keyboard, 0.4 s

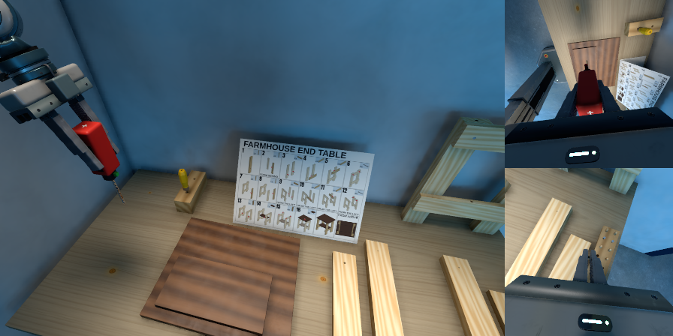R 814 716 267, -1 87 50, 100 0 3, 6. L -305 309 398, 31 95 -6, 19 0 98, 42. Base. Head 11 40. Camera 818, 0 65 76, 100 0 0

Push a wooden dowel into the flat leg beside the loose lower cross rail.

R> a64 r2 s35 q27 x6 L> x10
